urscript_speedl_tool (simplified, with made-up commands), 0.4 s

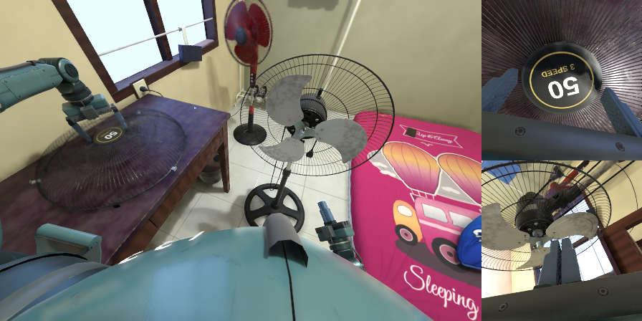R 316 585 287, -18 -20 96, -50 86 9, 3. L -497 381 480, 1 100 0, 79 -1 61, 110. Base. Head 11 49. Camera 1246, 0 75 66, 100 0 0

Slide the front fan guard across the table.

right: speedl(in_tool([0.000, 0.000, 0.000, 0.00, 0.00, 0.00]), a=5)
right: rq_move(241)
left: speedl(in_tool([0.003, 0.000, 0.012, 0.02, 0.01, 0.00]), a=5)
left: rq_move(1)
set_base([0.000, 0.000, 0.000])
set_head([0.00, 0.00])
